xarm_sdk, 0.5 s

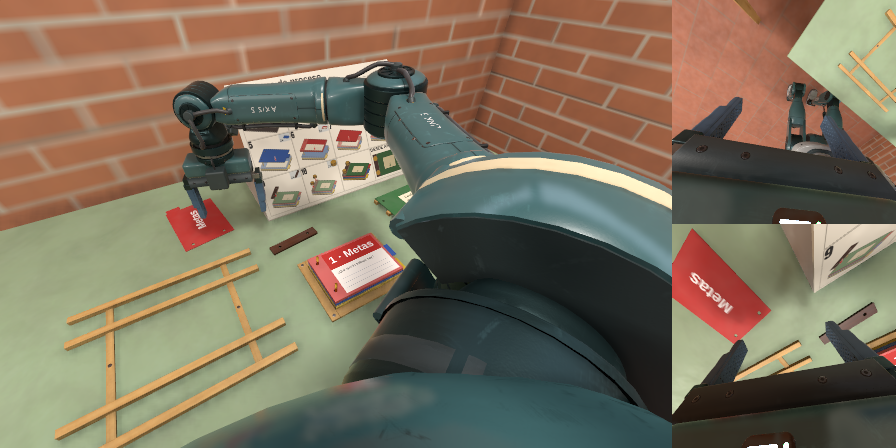R 523 -312 81, -1 0 -100, -69 -72 1, 110. L 304 284 322, 0 0 -100, 0 -100 0, 110. Base. Head -54 43. Camera 78 -67 466, 43 -59 -68, -81 -59 0
right.set_servo_cartesian([523.0, -312.1, 81.4, 179.5, 0.3, -43.9])
right.set_gripper_position(850)
left.set_servo_cartesian([303.9, 284.2, 321.7, -180.0, 0.0, 0.0])
left.set_gripper_position(850)
base.move(0.0, 0.0, 0.0)
head.move(-53.7, 43.0)

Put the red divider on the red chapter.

right.set_servo_cartesian([618.8, -288.8, 81.6, 179.6, 0.2, -17.9])
left.set_servo_cartesian([304.0, 284.3, 321.7, -180.0, 0.0, 0.0])
base.move(-0.1, -0.1, 0.0)
